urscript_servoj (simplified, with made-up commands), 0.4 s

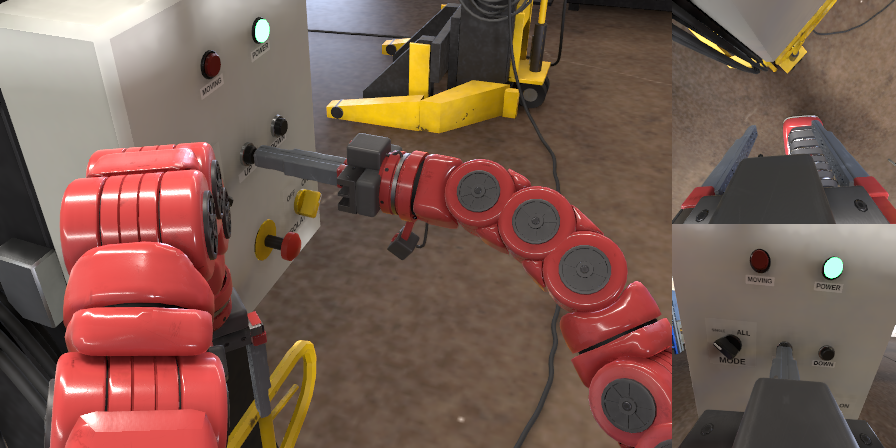R joints 33 20 -27 14 28 -17 -44, 835 36 1320, 75 66 0, 66 -75 0, 0. L joints 48 36 -30 5 18 -40 20, 654 170 1164, 0 0 -100, 0 -100 0, 80. Torso joints 768. Camera 200 231 1700, 75 -32 -58, -42 -91 -4
right: servoj([0.5727, 0.3522, -0.4798, 0.2429, 0.4886, -0.2948, -0.7720])
right: rq_move(255)
left: servoj([0.8436, 0.6313, -0.5256, 0.0917, 0.3206, -0.6926, 0.3449])
left: rq_move(0)
set_torso([0.768])

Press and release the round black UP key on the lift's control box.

right: servoj([0.5655, 0.3767, -0.4668, 0.2118, 0.5467, -0.2643, -0.7810])
right: rq_move(254)
left: servoj([0.8375, 0.6320, -0.5217, 0.0892, 0.3211, -0.6908, 0.3409])
